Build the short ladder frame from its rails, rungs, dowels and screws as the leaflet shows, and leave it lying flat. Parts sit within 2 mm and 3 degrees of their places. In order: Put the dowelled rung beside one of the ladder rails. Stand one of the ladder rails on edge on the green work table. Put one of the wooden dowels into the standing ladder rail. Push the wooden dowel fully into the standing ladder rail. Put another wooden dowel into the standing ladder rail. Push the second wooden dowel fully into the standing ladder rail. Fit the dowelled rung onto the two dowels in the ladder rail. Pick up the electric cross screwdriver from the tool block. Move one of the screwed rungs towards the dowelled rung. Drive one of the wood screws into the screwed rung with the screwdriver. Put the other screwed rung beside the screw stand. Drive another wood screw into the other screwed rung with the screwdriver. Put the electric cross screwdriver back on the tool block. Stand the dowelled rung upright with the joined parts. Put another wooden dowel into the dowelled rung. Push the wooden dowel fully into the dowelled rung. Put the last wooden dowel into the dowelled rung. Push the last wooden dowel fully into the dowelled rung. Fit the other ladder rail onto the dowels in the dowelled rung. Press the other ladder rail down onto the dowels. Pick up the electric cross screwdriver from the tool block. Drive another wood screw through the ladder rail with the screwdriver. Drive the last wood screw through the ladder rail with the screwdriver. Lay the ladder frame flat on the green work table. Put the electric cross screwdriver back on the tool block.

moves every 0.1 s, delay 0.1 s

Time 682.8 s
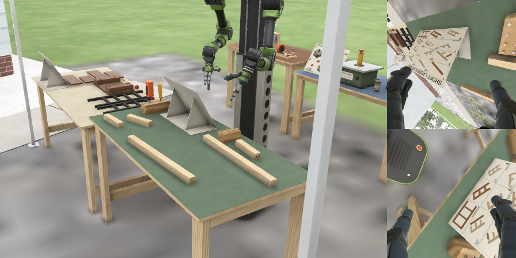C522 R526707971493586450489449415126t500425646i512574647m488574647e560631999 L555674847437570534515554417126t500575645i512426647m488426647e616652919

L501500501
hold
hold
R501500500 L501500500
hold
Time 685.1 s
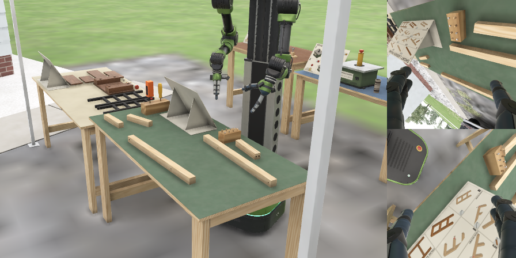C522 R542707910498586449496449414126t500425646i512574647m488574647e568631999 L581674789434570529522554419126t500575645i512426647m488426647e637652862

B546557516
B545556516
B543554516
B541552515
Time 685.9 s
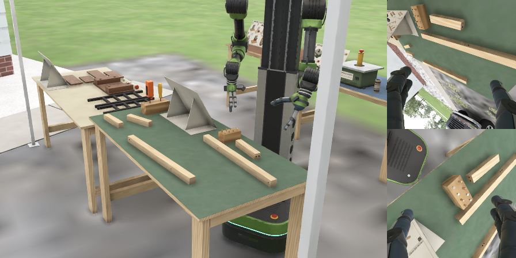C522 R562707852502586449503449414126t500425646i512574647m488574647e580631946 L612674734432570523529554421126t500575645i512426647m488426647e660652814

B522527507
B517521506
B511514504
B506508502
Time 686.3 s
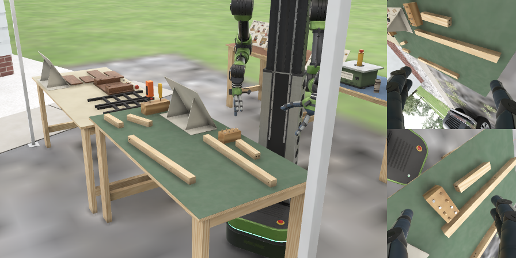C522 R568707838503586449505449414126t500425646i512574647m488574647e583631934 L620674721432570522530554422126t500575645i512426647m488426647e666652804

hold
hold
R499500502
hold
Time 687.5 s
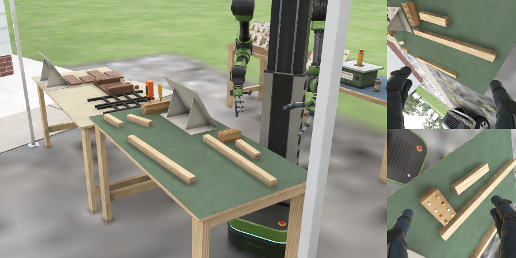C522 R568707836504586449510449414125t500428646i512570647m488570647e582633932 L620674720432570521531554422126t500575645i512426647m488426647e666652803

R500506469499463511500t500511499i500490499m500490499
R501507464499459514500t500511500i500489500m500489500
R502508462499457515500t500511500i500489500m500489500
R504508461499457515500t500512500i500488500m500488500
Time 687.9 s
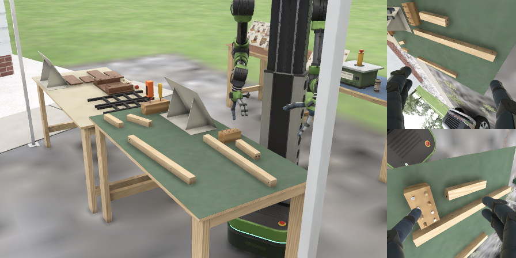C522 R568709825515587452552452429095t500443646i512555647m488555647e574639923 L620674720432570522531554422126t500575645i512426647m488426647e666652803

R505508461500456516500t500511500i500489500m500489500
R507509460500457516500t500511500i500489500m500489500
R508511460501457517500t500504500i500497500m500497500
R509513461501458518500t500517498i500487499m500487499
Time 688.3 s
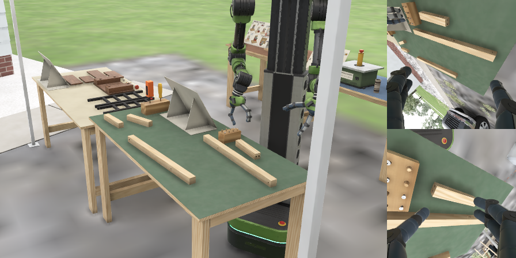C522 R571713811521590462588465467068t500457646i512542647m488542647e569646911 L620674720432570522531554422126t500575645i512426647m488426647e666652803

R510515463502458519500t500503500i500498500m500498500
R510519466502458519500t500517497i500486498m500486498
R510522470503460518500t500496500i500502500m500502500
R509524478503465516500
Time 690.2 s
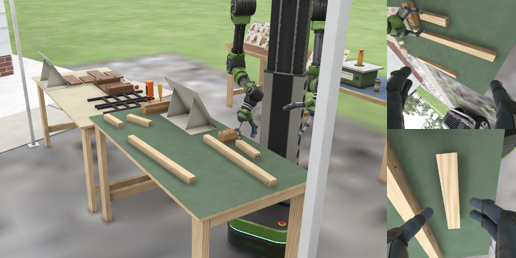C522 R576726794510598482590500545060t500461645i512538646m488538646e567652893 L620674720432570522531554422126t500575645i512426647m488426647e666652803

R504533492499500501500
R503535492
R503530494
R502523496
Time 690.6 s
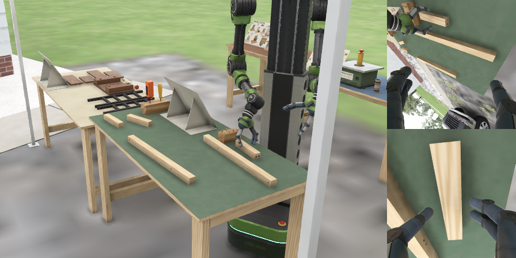C522 R577738791509598481590501545060t500461645i512538646m488538646e568653887 L620674720432570522531554422126t500575645i512426647m488426647e666652803

R502513498
hold
hold
R500500501t500504500i500496500m500496500
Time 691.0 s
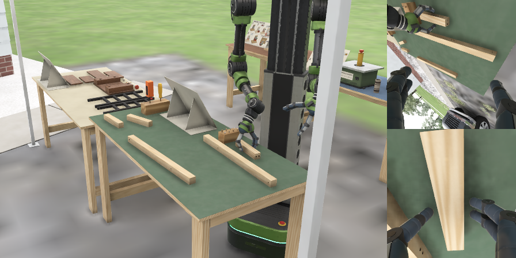C522 R578741790509598481590501545060t500461645i512538646m488538646e568653885 L620674720432570522531554422126t500575645i512426647m488426647e666652803

Rt500505500i500495500m500495500
Rt500505500i500495500m500495500
Rt500505500i500495500m500495500
Rt500505500i500495500m500495500
Rt500505500i500495500m500495500
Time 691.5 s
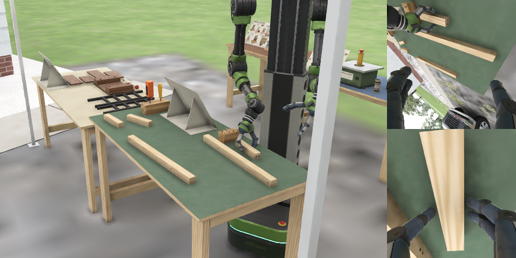C522 R578742790509598481590501545048t500467645i512532646m488532646e568653885 L620674720432570522531554422126t500575645i512426647m488426647e666652803

Rt500505500i500495500m500495500
Rt500505500i500495500m500495500
Rt500505500i500495500m500495500
Rt500505500i500495500m500495500
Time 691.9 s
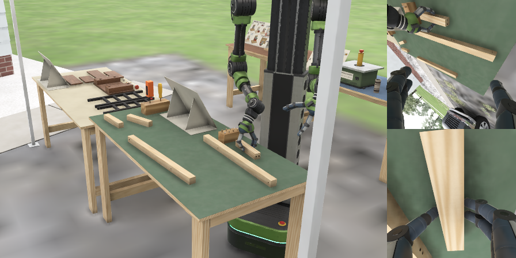C522 R578742790509598481590501545036t500473645i512526646m488526646e568653885 L620674720432570522531554422126t500575645i512426647m488426647e666652803

Rt500499500i500499500m500495500
Rt500513496i500490497m500490497
Rt500527489i500480493m500480493
Rt500537480i500472488m500473488
Rt500535481m500473488
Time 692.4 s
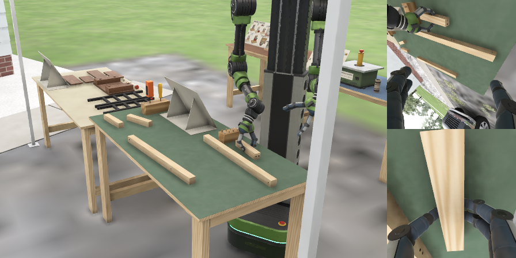C522 R578742790509598481590501545030t500477644i512524646m488524646e568653885 L620674720432570522531554422126t500575645i512426647m488426647e666652803

Rt500534482i500471488m500471488
Rt500533483i500470488
Rm500470487
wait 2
R500488501
R500477501
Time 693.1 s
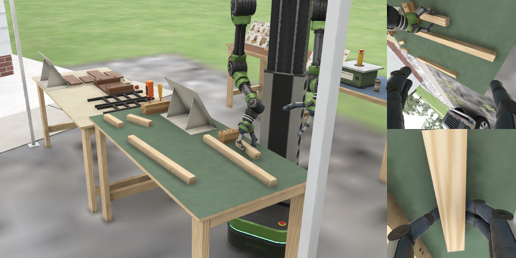C522 R578741790509598481590501545029t500478644i512524646m488524646e568653885 L620674720432570522531554422126t500575645i512426647m488426647e666652803

R500469501
R500469502
R500478501
R500488501
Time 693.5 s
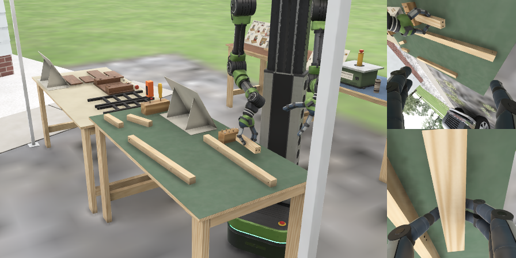C522 R578731790509598481590501545029t500478644i512524646m488524646e567653889 L620674720432570522530554422126t500575645i512426647m488426647e666652803

hold
hold
hold
R495494490500502500500
R488489478501503499500
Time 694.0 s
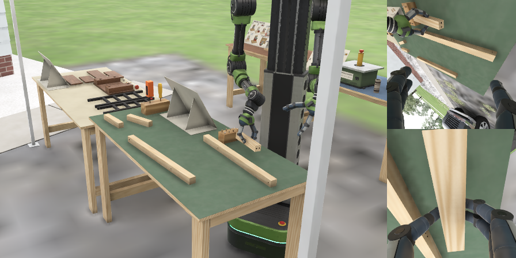C522 R578730790509598481590501544029t500478644i512524646m488524646e568653888 L620674720432570522531554422126t500575645i512426647m488426647e666652803

R478482463501505499500
R470480454501505499500
R464480449
R459484447500503500500
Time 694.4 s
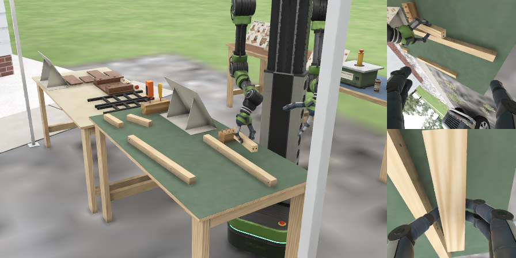C522 R570725777509598482592499540029t500478644i512524646m488524646e571654876 L620674720432570522531554422126t500575645i512426647m488426647e666652803

R457490448
R456497448500500500500
R458509451500498500500
R462520454500496500500
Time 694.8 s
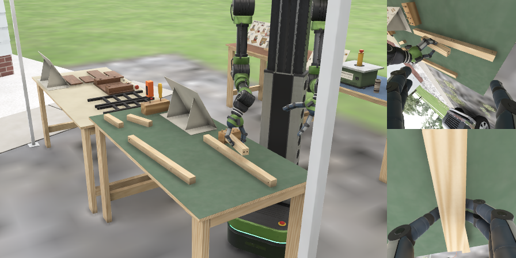C522 R556722758509598482592498539029t500478644i512524646m488524646e571653858 L620674720432570522531554422126t500575645i512426647m488426647e666652803

R473528463499494500500t500532484i500470487
R483528473499494500500
R493520486499495500500
hold
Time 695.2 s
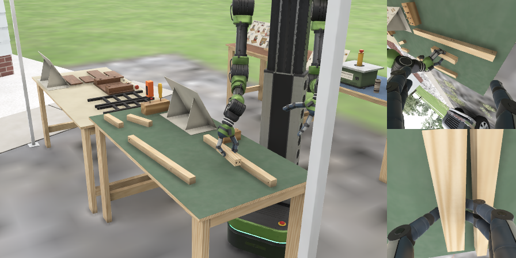C522 R547732745511598483590497544029t500478644i512524646m488524646e568649843 L620674720432570522531554422126t500575645i512426647m488426647e667652803

hold
hold
hold
R501509501
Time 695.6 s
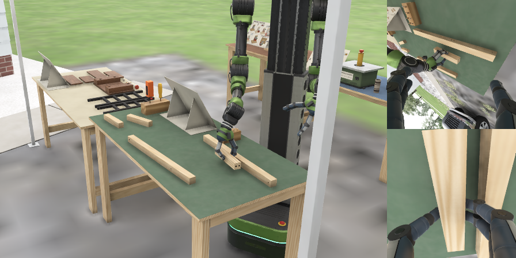C522 R547733744511598483589498546029t500478644i512524646m488524646e568649843 L621674720432570522531554422126t500575645i512426647m488426647e667652803

R500517500500500499500
R500521500
R500517500
R500514502
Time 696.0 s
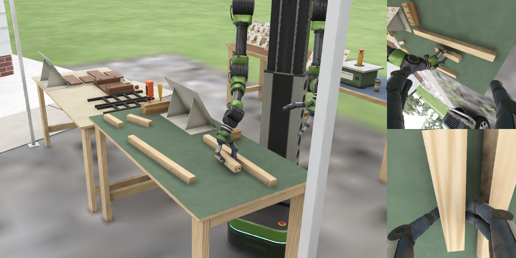C522 R547739744512598483589497546029t500478644i512524646m488524646e567648840 L620674720432570522531554422126t500575645i512426647m488426647e667652803

R501510502
hold
R500501501
hold
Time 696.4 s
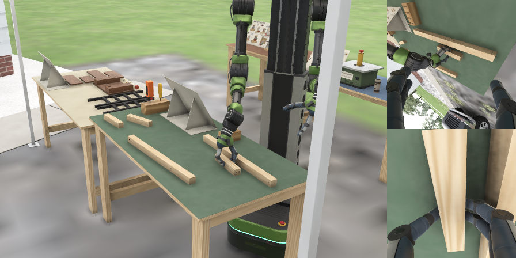C522 R547742744512598483589497546029t500478644i512524646m488524646e567647838 L621674720432570522531554422126t500575645i512426647m488426647e667652803

hold
R500501501t500517494i500484495m500484495
Rt500499500i500499500m500499500
Rt500499500i500501500m500501500
Rt500498500i500502500m500502500
Rt500497500i500503500m500503500
Rt500492501i500508500m500508500
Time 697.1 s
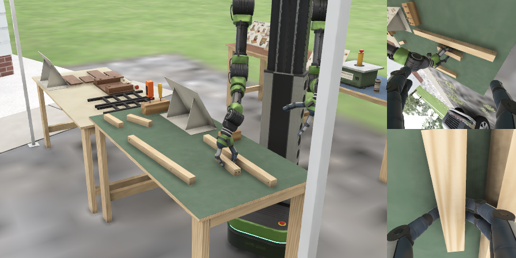C522 R547742744512598483589497546035t500475644i512527646m488527647e567647838 L621674720432570522531554422126t500575645i512426647m488426647e667652803

Rt500487501i500511500m500512500
Rm500509500
hold
hold
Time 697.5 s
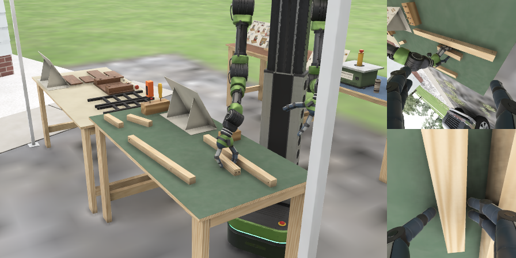C522 R547742744512598483589497546057t500463645i512537646m488537647e567647838 L621674720432570522531554422126t500575645i512426647m488426647e667652803

hold
hold
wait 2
R499487503
R497474506
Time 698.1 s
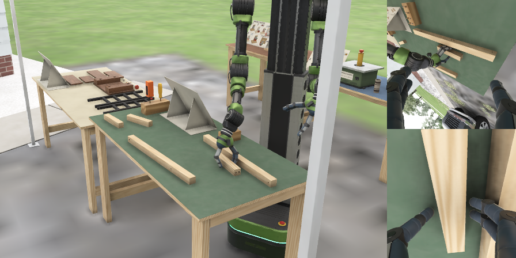C522 R547742744512598483589497546059t500462645i512538646m488538647e567648839 L620674720432570522531554422126t500575645i512426647m488426647e666652803

R497460508500501500500
R499453511502502501500
R509455521508503503500
R520464533513502505500
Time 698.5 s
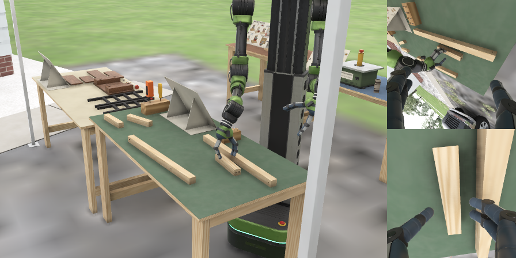C522 R546727748510598485590497544059t500462645i512538646m488538647e568650847 L620674720432570522530554422126t500575645i512426647m488426647e667652803

R526481545516498506500
R526496551515494506500
R520507547509493506500
R514511537502494505500
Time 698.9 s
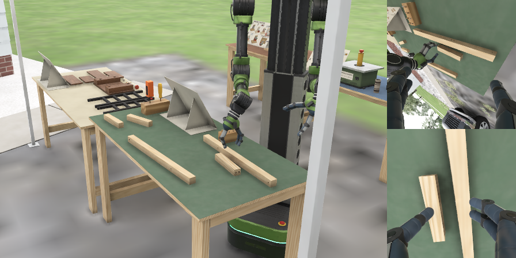C522 R554723764503600501588497547059t500462645i512538646m488538647e571653857 L621674720432570522530554422126t500575645i512426647m488426647e667652803

R507509522498496503500
hold
R500501503
hold
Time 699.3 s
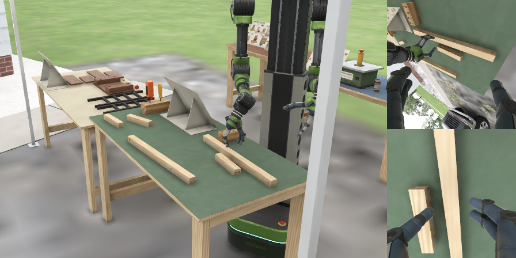C522 R556726769500600499586500550059t500462645i512538646m488538647e572654863 L620674720432570522531554422126t500575645i512426647m488426647e666652803

hold
R499512501
R499524501501501501500
R499534501
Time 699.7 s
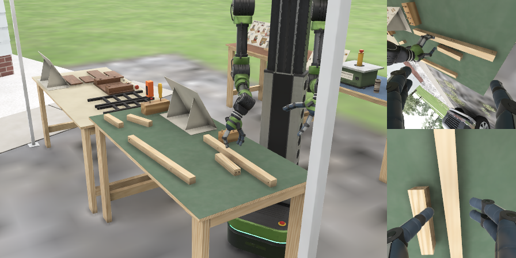C522 R556729769500600500587500550059t500462645i512538646m488538647e572654862 L621674720432570522530554422126t500575645i512426647m488426647e666652803

R499535500
R499530500
R500524501
R500513501
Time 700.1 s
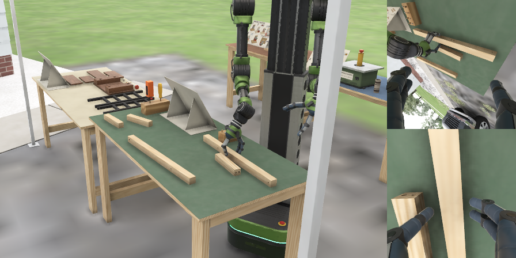C522 R555740769499600501587500549059t500462645i512538646m488538647e572653858 L620674720432570522531554422126t500575645i512426647m488426647e666652803

hold
R500501502
Rt500504500i500496500m500496500
Rt500505500i500495500m500495500
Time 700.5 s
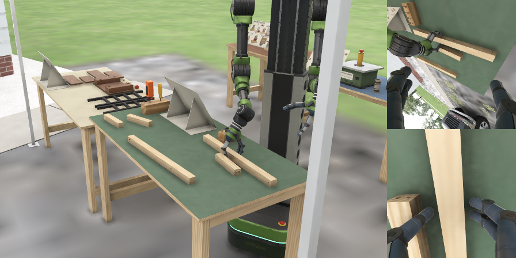C522 R555742769499600501587500550058t500462645i512537646m488537647e572653858 L621674720432570522531554422126t500575645i512426647m488426647e666652803

Ri500495500m500495500
Rt500505500i500495500m500495500
Rt500504500i500495500m500495500
Rt500504500i500495500m500495500
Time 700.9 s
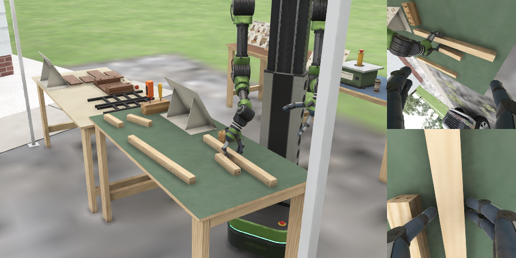C522 R555742769499600501587500550046t500468645i512531647m488531647e572653858 L620674720432570522531554422126t500575645i512426647m488426647e666652803

Rt500504500i500495500m500495500
Rt500504500i500495500m500495500
Rt500504500i500495500m500495500
Rt500504500i500495500m500495500
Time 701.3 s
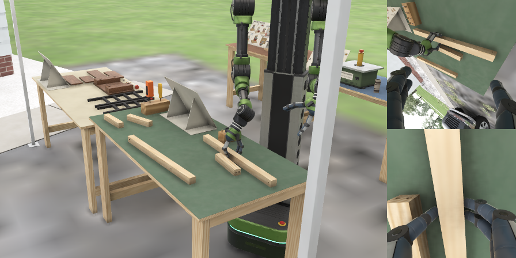C522 R555742769499600501587500550036t500473645i512526647m488525647e572653858 L621674720432570522531554422126t500575645i512426647m488426647e666652803

Rt500504500i500495500m500499500
Rt500499500i500499500m500499499
Rt500513496i500489497m500488497
Rt500527489i500479492m500477492
Rt500535482i500471488m500470488
hold
Ri500471487m500470487
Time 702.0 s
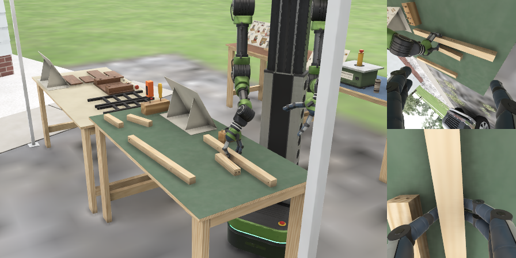C522 R556742769500600501587500550029t500477644i512523646m488523646e572653858 L620674720432570522531554422126t500575645i512426647m488426647e666652803

Ri500470487
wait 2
R500488501
R500477501
R500468500
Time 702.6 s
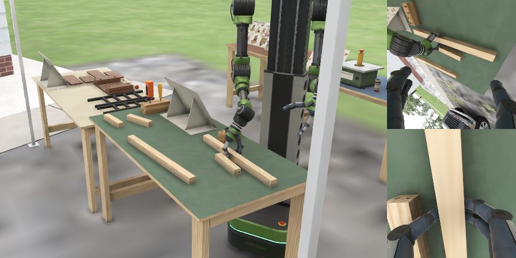C522 R555741769500600501587500550029t500477644i512523646m488523646e572653859 L620674720432570522531554422126t500575645i512426647m488426647e666652803

R500466500
R500475501
hold
hold
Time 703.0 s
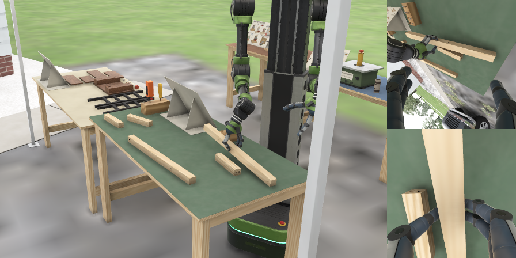C522 R555731769499600501587500550029t500477644i512523646m488523647e572653862 L621674720432570522530554422126t500575645i512426647m488426647e666652803

hold
R500498500499500499500
hold
L498502504501496500500t500492500i500509500m500509500
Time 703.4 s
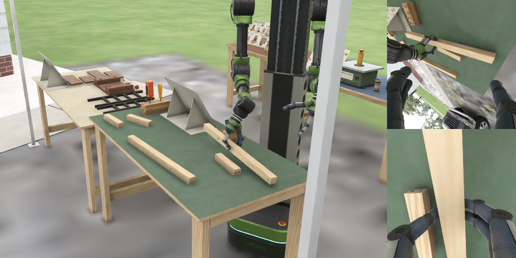C522 R555731769500600501587500550029t500477644i512523646m488523647e572653862 L620674720432570522531554422126t500575645i512426647m488426647e666652803

L493508508504488501500t500488500i500512500m500512500
L488516515507478502500t500489500i500511500m500511500
L484524521510468503500t500489500i500511500m500511500
R504497497499499499500 L484529526511462505500t500489500i500511500m500511500
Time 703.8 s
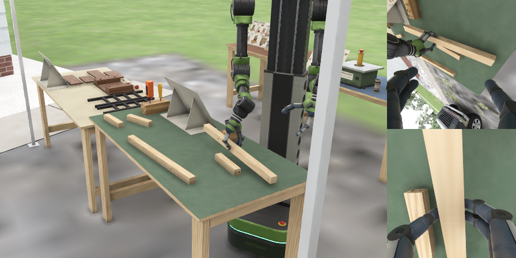C522 R555731769500600501587500550029t500477644i512523646m488523647e572653862 L618678722428568514542559431107t500563646i512439647m488439647e667653811

R509494489500497497500 L484532528512459506500t500489500i500511500m500511500
R518489478501494495500 L486531528511458508500t500489500i500511500m500511500
R525483468502491493500 L487530526511457509500t500489500i500511500m500511500
R532479463503488490500 L489529525510457510500t500489500i500511500m500511500
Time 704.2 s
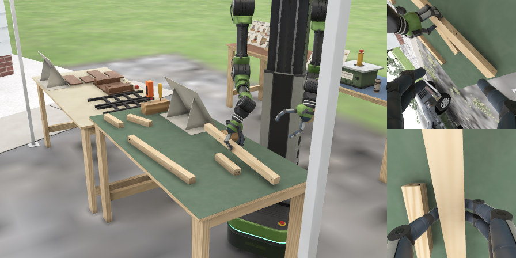C522 R559729765503600502585496553029t500477644i512523646m488523647e572653856 L612688731423562486563570466080t500549646i512452647m488452647e672654828

R536476462505485488500 L491527524510457511500t500497500i500503500m500503500
R537475466507481486500 L493525525509457512500t500484497i500513498m500513498
R535475472509478485500 L495524525508457513500t500497499i500502499m500502499
R532479479511476484500 L496523526507457514500t500483497i500514498m500514498
